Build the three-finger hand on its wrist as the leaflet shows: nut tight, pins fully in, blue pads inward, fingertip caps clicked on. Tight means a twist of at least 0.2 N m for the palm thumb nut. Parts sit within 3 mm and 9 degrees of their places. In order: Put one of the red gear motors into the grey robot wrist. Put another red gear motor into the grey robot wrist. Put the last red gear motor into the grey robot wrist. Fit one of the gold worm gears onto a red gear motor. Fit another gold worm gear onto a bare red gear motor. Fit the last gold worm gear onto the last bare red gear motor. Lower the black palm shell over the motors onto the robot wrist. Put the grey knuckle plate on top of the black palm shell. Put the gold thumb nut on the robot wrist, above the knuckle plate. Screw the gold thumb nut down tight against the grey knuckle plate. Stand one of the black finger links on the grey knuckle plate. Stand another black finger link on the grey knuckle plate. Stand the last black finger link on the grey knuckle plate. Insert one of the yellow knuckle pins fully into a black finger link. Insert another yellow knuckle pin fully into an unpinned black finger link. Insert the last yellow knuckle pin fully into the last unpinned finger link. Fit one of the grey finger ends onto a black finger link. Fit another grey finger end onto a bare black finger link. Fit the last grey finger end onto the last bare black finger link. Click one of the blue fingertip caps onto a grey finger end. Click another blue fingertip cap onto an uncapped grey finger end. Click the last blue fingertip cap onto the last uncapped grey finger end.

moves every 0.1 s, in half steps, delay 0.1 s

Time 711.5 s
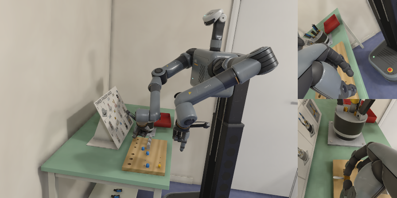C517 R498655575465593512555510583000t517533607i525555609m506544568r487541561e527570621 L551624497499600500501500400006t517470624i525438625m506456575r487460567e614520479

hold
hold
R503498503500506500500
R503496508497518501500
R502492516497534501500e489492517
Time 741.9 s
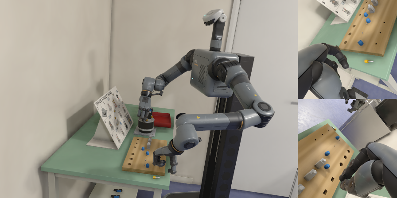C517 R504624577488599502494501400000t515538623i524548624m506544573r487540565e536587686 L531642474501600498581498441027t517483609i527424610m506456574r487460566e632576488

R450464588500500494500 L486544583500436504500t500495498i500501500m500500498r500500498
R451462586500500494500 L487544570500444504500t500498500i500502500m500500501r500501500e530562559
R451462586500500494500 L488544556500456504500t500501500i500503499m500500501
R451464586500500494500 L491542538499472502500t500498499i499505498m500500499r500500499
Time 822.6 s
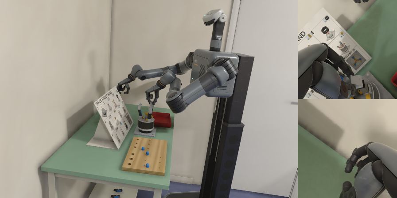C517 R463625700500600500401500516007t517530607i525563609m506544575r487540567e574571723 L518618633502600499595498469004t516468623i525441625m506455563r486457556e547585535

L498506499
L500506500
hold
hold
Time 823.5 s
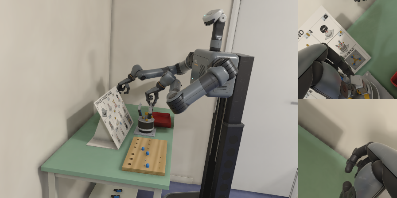C517 R463625700500600500401500516007t517530607i525563609m506544575r487540567e574571723 L517620633502600499595498469004t516468623i525441625m506455563r486457556e548585535

hold
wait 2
Lt502494499i499507498
L502498501t500499500i500501500
Lt500501500i500499500
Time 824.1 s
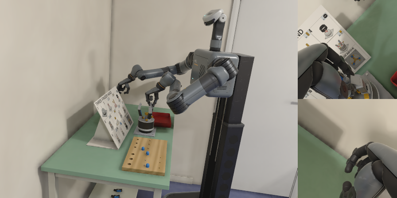C517 R463625700500600500401500516007t517530607i525563609m506544575r487540567e574571723 L517620633502600499595498469005t516469624i525440626m506455563r486457556e548585535

L500498500t500501500i500499500
L500492500t500502500i500498500
L500482500t500503500i500498500
L500470500t501506500i501493499m500501504r500502504
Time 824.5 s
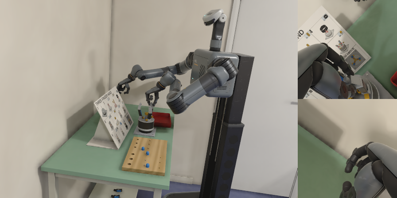C517 R463625700500600500401500516007t517530607i525563609m506544575r487540567e574571723 L518619633502600499595498469009t516472624i525438626m506455563r486457556e548585535

L498462499t501503500i501495499m500500506r500503506e488486502
L500466500t501501500m500500506r500503507
L500476500m500500506r500501506
L500488500m500500505r500500504
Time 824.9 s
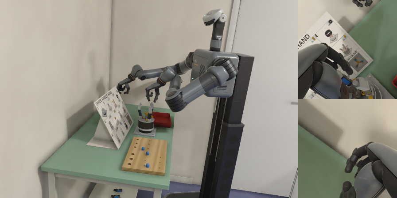C517 R463625700500600500401500516007t517530607i525563609m506544575r487540567e574571723 L517612633502600499595498469014t517474624i525433625m506456570r487460564e546583536

L501496498m500501504
Lr500500501
Lr500500501
Lm500500501
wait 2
L500500500t500504501i500495502m500500504
Lt500515502i501484503m500497521
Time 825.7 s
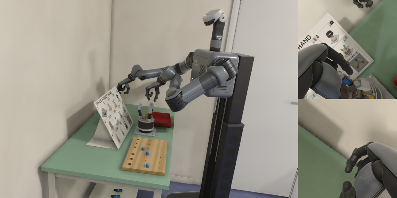C517 R463625700500600500401500516007t517530607i525563609m506544575r487540567e574571723 L518611633502600499595498469013t517474624i525433625m506456575r487460567e546583536

Lt500528500i503469500m500477541
Lt500530498i503469497m500445543
Lt500525496i502479496m500447527
Lt500514497i501490497m500464509
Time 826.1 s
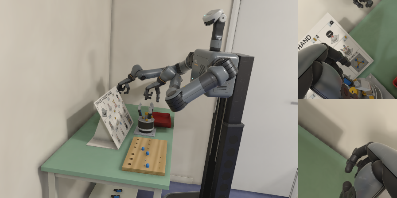C517 R463625700500600500401500516007t517530607i525563609m506544575r487540567e574571723 L517611633502600499595498469076t517503624i528400625m506421623r487460567e546583536

Lm500482500
Lm500491499
hold
hold
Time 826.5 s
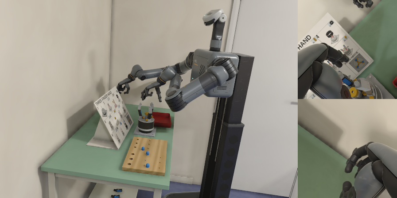C517 R463625700500600500401500516007t517530607i525563609m506544575r487540567e574571723 L517611633502600499595498469096t517513622i529396624m506394625r487460567e546583536

hold
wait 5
L500494500t500491502i500502501m500503500
L500486500t500485502i499508501m500508500
L501478498t500483501i499511500m500512500
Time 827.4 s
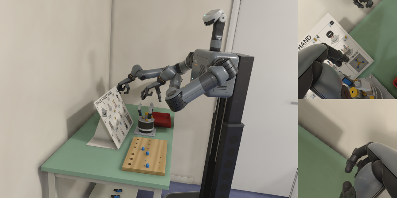C517 R463625700500600500401500516007t517530607i525563609m506544575r487540567e574571723 L517610633502600499595498469091t517505624i529399625m506396625r487460567e545582536

L499474491500502500500t500488500i499511500m500512500
L498480478500506500500t500490500i499510500m500512500
L496492462500512500500t500488500i499511500m500512500
L494512444500518500500t500484500i499510500m500512500
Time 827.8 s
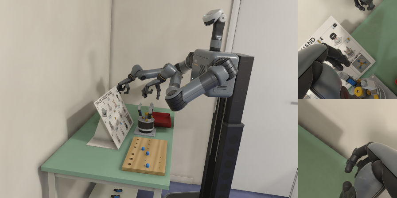C517 R463625700500600500401500516007t517530607i525563609m506544575r487540567e574571723 L517606628502600499594498465060t517490624i527414625m506412625r487460567e546581531

L493532426500522500500t500487500i499510500m500512500e533494408
L491544415502524501500t500491500i499512500m500512500e544490395
L491548410502526501500t500499500i499511500m500511500
L491550410500528500500t500498500i499506500m500505500
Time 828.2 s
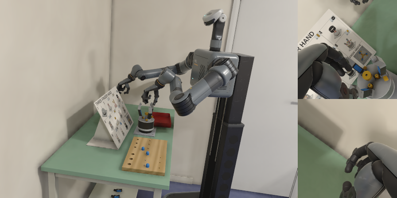C517 R463625700500600500401500516007t517530607i525563609m506544575r487540567e574571723 L515615611500600499586499449033t517477624i526428625m506427625r487460567e555580510

L489550409500528500500t500500499m500501500
L489552409500526500500t500494499i500503499m500502499r500500499
L491552410500526500500t500500499i500502500m500501500r500499500
L489552409500526500500t500497499i500503499m500503499r500500499e550450440
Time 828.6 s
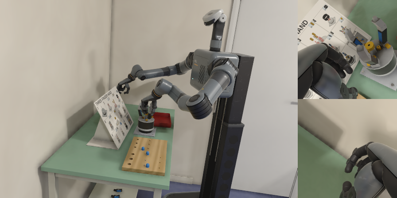C517 R463625700500600500401500516007t517530607i525563609m506544575r487540567e574571723 L513626591500600499574499432027t517474623i525432625m506430624r487460566e569573493

L489552409500526500500t500501501i500499500m500501500r500500501
L489550409500528500500t500501501
L489550409500528500500
L491550410500526500500
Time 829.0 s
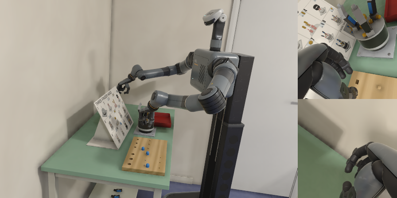C517 R463625700500600500401500516007t517530607i525563609m506544575r487540567e574571723 L511637572499600499558499419028t517475624i526431625m506431624r487460567e576562484

L492550413500526500500
L493544422502524501500
L492534434500520500500
L495524453500514500500
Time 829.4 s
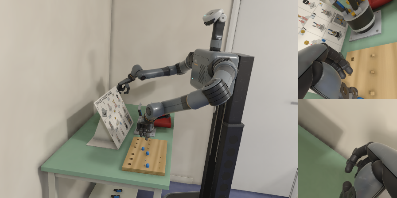C517 R463625700500600500401500516007t517530607i525563609m506544575r487540567e574571723 L509646555498600499543500410028t517475624i526431625m506431624r487460567e576553481

R500500500 L499516471501508498500
L501508487499504497500
L501502498498502499500
L500500500
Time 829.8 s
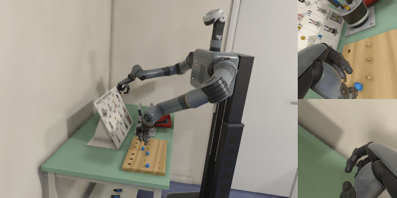C517 R463625700500600500401500516007t517530607i525563609m506544575r487540567e574571723 L509648551499600499540500408028t517475624i526431625m506431624r487460567e575552481

hold
hold
L500508500
L500520500501502498500
L500534500
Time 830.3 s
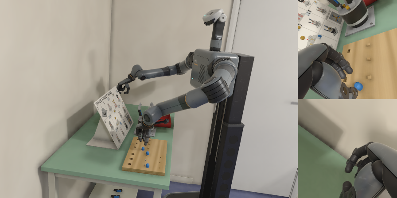C517 R463625700500600500401500516007t517530607i525563609m506544575r487540567e574571723 L509649551499600499539500408028t517475624i526431625m506431624r487460567e575553482

L498542499e485518511
L500536500
L500522500
L502512501
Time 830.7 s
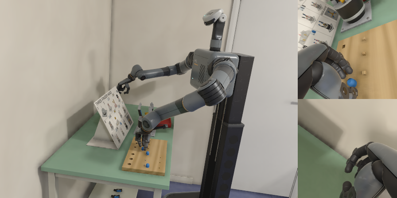C517 R463625700500600500401500516007t517530607i525563609m506544575r487540567e574571723 L508657551500600500539500408028t517475624i526431625m506431624r487460567e572556484

L501504498
hold
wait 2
Lt500495500i500505500m500504500
hold
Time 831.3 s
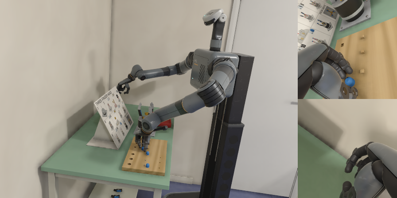C517 R463625700500600500401500516007t517530607i525563609m506544575r487540567e574571723 L508658551500600500539500408028t517475624i526431625m506431624r487460567e572557484

Lt500495500i500505500m500504500
Lt500496500i500505500m500504500
Lt500496500i500505500m500504500
Lt500496500i500505500m500504500
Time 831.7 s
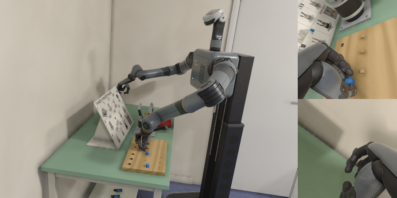C517 R463625700500600500401500516007t517530607i525563609m506544575r487540567e574571723 L508658551500600500539500408015t517469624i525438625m506437624r487460567e572557484

Lt500496500i500505500m500504500
Lt500501500i500501500m500504500
L500500500t500498499i500502499m500501500
Lt501492498i500504499m500502499r500500499
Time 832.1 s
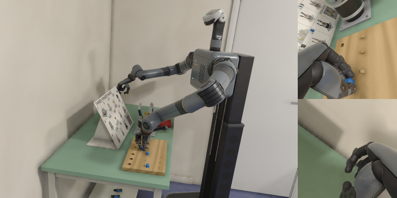C517 R463625700500600500401500516007t517530607i525563609m506544575r487540567e574571723 L508658551500600500539500408011t517468624i525441625m506440625r487460567e572557484

Lt501486496i500506498m500503498r500500497
Lt501489497i500505498
Lt501490497i500506498m500504498r500500497
Lr500500497
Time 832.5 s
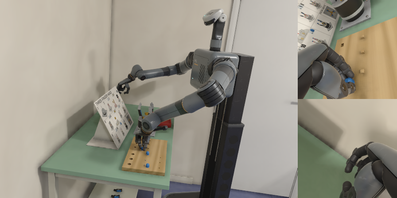C517 R463625700500600500401500516007t517530607i525563609m506544575r487540567e574571723 L508658551500600500539500408008t517465623i525442624m506440624r487460564e572557484

Lt501490497r500500497
Lm500505498r500500497
Lt502489497i499506498r500500497
L500496500
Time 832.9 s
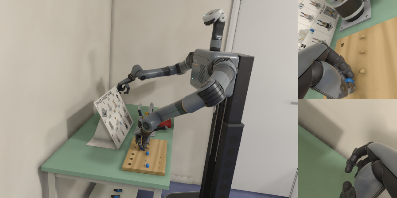C517 R463625700500600500401500516007t517530607i525563609m506544575r487540567e574571723 L508658551500600500539500408007t516465623i524442625m506441624r487460561e572557484

L500490500i499507498m500505498r500499497
L500480500t501488496
L501468503500502500500
L502456512501510498500m500506498r500499499
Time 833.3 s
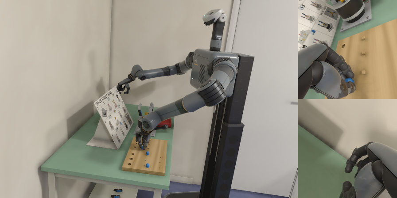C517 R463625700500600500401500516007t517530607i525563609m506544575r487540567e574571723 L508655551500600500539500408007t517465623i524442625m506441624r487459557e573555483

L503448525501520498500t502488496
L506442545502532501500t502487496i499507497r500499499
L506440565500546500500t502486495i499508497m500507497
L509440579501556498500
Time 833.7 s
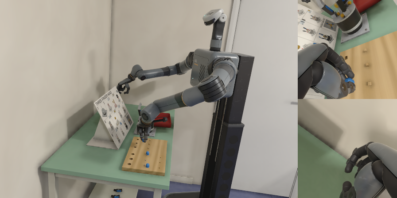C517 R463625700500600500401500516007t517530607i525563609m506544575r487540567e574571723 L509643558500600500521500402006t516464623i524443625m506441624r486458556e569551484

L509438585501562498500
L509438590501564498500e429494549
L509438590499566497500
L511438591499566497500
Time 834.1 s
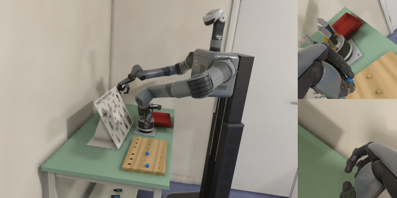C517 R463625700500600500401500516007t517530607i525563609m506544575r487540567e574571723 L511630577500600500476500403006t516464623i524443625m506441624r486457556e555550494

L511438591500564500500
L509438590500564500500
L509438590498564499500e433486598
L509444585498562499500e442484602
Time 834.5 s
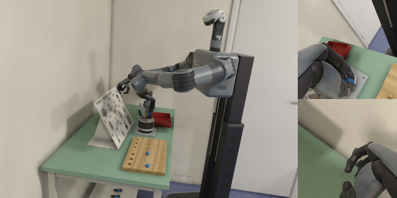C517 R463625700500600500401500516007t517530607i525563609m506544575r487540567e574571723 L514617596501600499433500426006t516464623i524443625m506441624r486457556e540549512

L508456577498556499500e454486598
L508474561498544499500
L506490543500530500500
L504502523500516500500
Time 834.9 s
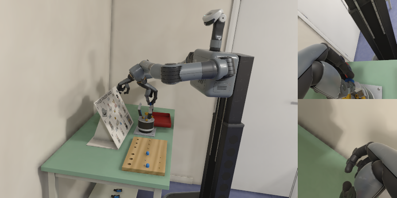C517 R463625700500600500401500516007t517530607i525563609m506544575r487540567e574571723 L516609612501600498410499456006t516464623i524443625m506441624r486457556e533547530

L501510507500506500500
L500510500
Lt502490497i500505498m500505497
L500502500
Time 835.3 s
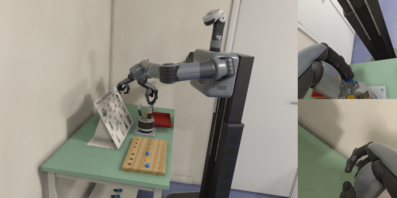C517 R463625700500600500401500516007t517530607i525563609m506544575r487540567e574571723 L516610613501600498408500461007t516465623i524443625m506441624r486457556e532548532

hold
Lm500505498
hold
hold
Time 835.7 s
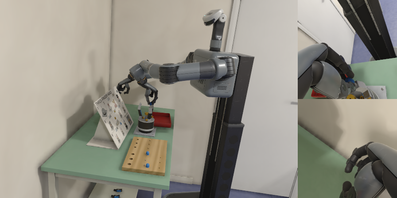C517 R463625700500600500401500516007t517530607i525563609m506544575r487540567e574571723 L516611613501600498408500460008t517465623i524442624m506441624r486457556e532549532

L501502498503500503500
L501504496506500507500
L501506496506500507500
L503506497507500505500
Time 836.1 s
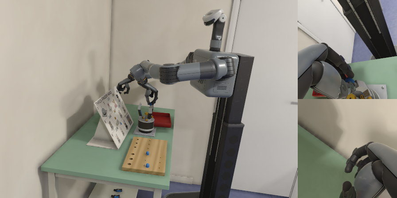C517 R463625700500600500401500516007t517530607i525563609m506544575r487540567e574571723 L516611613497600500408498460008t517465623i524442625m506440624r486457556e533549529

hold
hold
hold
L500502500504500501500
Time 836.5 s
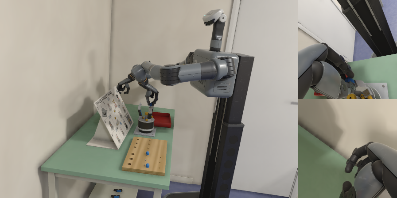C517 R463625700500600500401500516007t517530607i525563609m506544575r487540567e574571723 L516612613496600503408497460008t517465623i524442625m506440624r486457556e534549528

L501504498
L501504498504500501500
L502504501
L500504500500500500500
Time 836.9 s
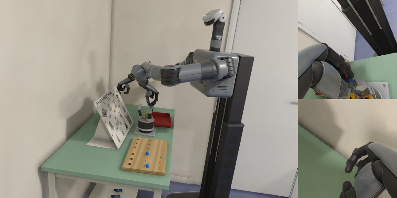C517 R463625700500600500401500516007t517530607i525563609m506544575r487540567e574571723 L516613613495600505408497460008t517465623i524442625m506440624r486457556e534550527

L500506500
L500508500
L500508500
hold
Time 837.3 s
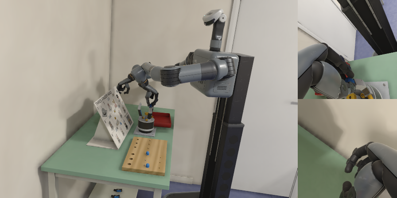C517 R463625700500600500401500516007t517530607i525563609m506544575r487540567e574571723 L516614613495600505408497460008t517465623i524442624m506440624r486457556e534551527

hold
hold
Lt501495499i500503499m500503499
Lt499500500i500501500m500501500
L500502500t500501500i500499500m500499500
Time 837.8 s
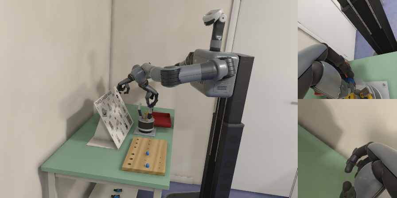C517 R463625700500600500401500516007t517530607i525563609m506544575r487540567e574571723 L516614613495600505408497460009t517466624i524442625m506440624r486457556e534551527

Lt500501500i500498500m500498500
Lt500501500i500497500m500497500
Lt500502500i500497500m500497500
Lt500505500i501494500m500495500r500501504
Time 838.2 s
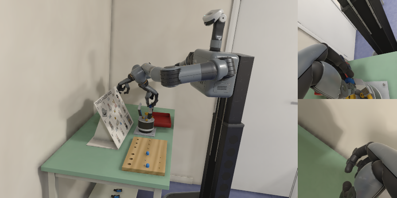C517 R463625700500600500401500516007t517530607i525563609m506544575r487540567e574571723 L516615613495600505408497460013t517468624i525439625m506438624r486457556e534551528

Lt500504500i500496500m500497500r500501505
Li500497500m500499500r500501505
Lr500501506
Lr500501505
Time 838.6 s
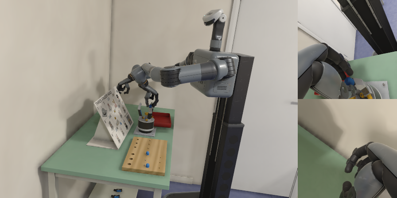C517 R463625700500600500401500516007t517530607i525563609m506544575r487540567e574571723 L516615613495600505408497460021t516472624i525435625m506434624r487459561e534551528

Lr500501504
L500496500
L501492498r500500501
L501488498503500499500
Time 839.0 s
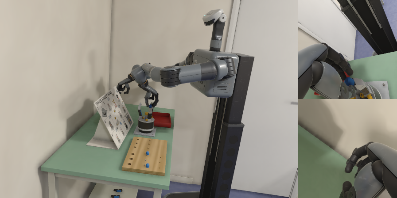C517 R463625700500600500401500516007t517530607i525563609m506544575r487540567e574571723 L516614613495600505408497460021t516472624i525435625m506435624r487460566e534551527

L501484498
L501484498
L500488500502500501500e499488497
L500494500
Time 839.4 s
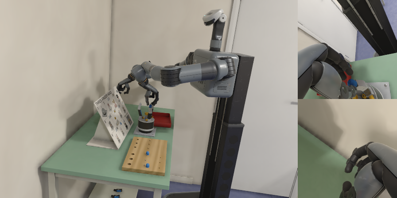C517 R463625700500600500401500516007t517530607i525563609m506544575r487540567e574571723 L516611613495600506408498460021t516472624i525435625m506435624r487460566e534549526

hold
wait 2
Lt500494500i500505500m500504500
hold
Li500505500m500505500
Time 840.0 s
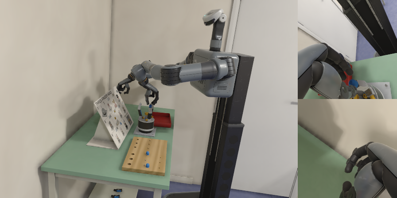C517 R463625700500600500401500516007t517530607i525563609m506544575r487540567e574571723 L516611613495600507408498460016t516470624i525437625m506437624r487460566e534549526

Lt500495500i499505500m500505500
Lt500495500i500505500m500505500
Lt500495500i499506500m500505500
Lt500495500i499506500m500505500
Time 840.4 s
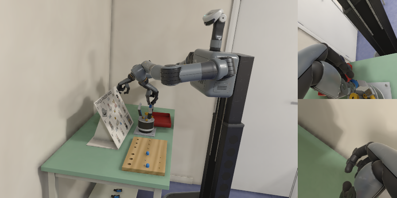C517 R463625700500600500401500516007t517530607i525563609m506544575r487540567e574571723 L516611613495600507408498460004t517463624i524443625m506443624r487460566e534549526

Lt500495500m500505500
Lt501496499i500503499m500502499
L499500502498500499500t502486495i499508497m500506497r500500498
L499504502t503475489i499514494m500511494r500500497
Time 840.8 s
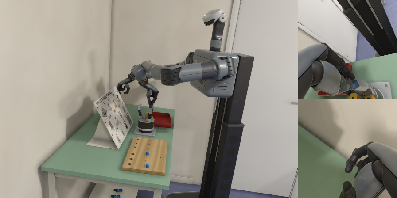C517 R463625700500600500401500516007t517530607i525563609m506544575r487540567e574571723 L516611613495600507408498460000t517459624i524447625m506447624r487460566e534549527

L499508502t502482493i499511496m500508497r500500497
L500510500t502491497i499507498m500503499r500500497
L500514500t501496499i500505499m500501500r500500497
L499518497r500500497
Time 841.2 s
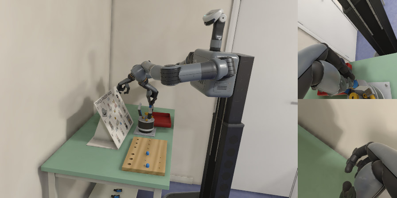C517 R463625700500600500401500516007t517530607i525563609m506544575r487540567e574571723 L516611613495600506408498460000t516456623i524447625m506450623r487460562e534550527

L499520497i500504498m500500501r500499499
L498522499r500499501
Lt501494498i500505498m500501500r500500502
Lt502491497i499508498m500502499
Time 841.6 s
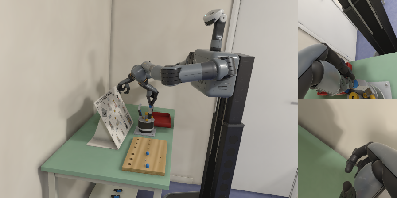C517 R464624700500600500401500516007t517530607i525563609m506544575r487540567e574571723 L516612614495600506408498460000t516457623i524447625m506450623r487459561e534550527

Lt502490496
L500518496
L500512496t502491497i499507497
L501504498t502489497i499507497m500503499r500500499
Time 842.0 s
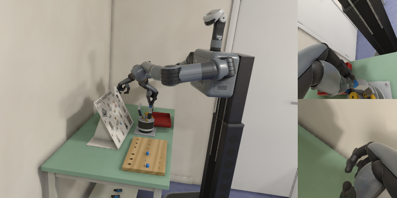C517 R463625700500600500401500516007t517530607i525563609m506544575r487540567e574571723 L516612613495600506408498460000t516457623i524448625m506450623r487459562e534550527

L501496498t502488495i499508496m500504498
L499494497t502488495
Lt502489496m500504498
Lt503484494i499510496m500506497r500499499
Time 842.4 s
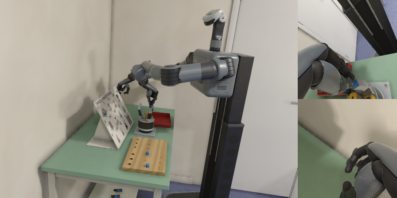C517 R463625700500600500401500516007t517530607i525563609m506544575r487540567e574571723 L516611613496600506408498460000t516456623i524448625m506450623r487459562e534550527

L503498499t503483493i499511496m500507497
Lt503482492m500507496r500499499
L500500500t502484494i499511496m500506497r500500499
Lt502485494
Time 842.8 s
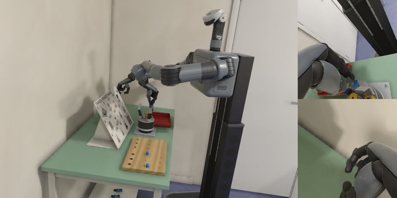C517 R463625700500600500401500516007t517530607i525563609m506544575r487540567e574571723 L516611613496600506408498460000t516456623i524448625m506450623r487458560e534549527

Lt502488495i499508496m500503498
Lt501500498i500498499m500495500r500501503
Lt500513500i501489501m500487501r500501505
Lt500518501i501486501m500484502r500500506
Li501489500r500500504
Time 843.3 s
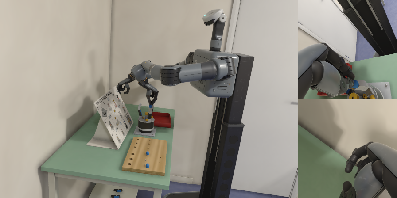C517 R463625700500600500401500516007t517530607i525563609m506544575r487540567e574571723 L516611613496600506408498460003t517462622i525441625m506442624r487460564e534549527

hold
Lt500502500m500499500
hold
L500502500i500501500m500501499
